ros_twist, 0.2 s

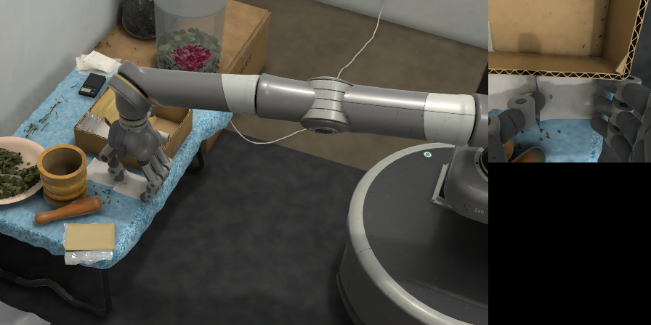R 236 -757 24, 0 -1 -100, -1 100 -1, 57, tips 0 -41 176, 30 39 178, 0 39 178, -30 39 178. Camera 1364 -131 1372, -67 -22 -71, -38 92 7

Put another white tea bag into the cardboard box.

twist: {linear: {x: 0.000, y: 0.003, z: -0.001}, angular: {x: 0.00, y: 0.00, z: 0.00}}
gripper: {position: 0.039}
thumb: {thumb_x: 0.000, thumb_y: 0.062, thumb_z: 0.000}
index: {index_x: 0.000, index_y: -0.057, index_z: -0.002}
middle: {middle_x: 0.000, middle_y: -0.057, middle_z: -0.001}
ring: {ring_x: 0.000, ring_y: -0.062, ring_z: -0.002}
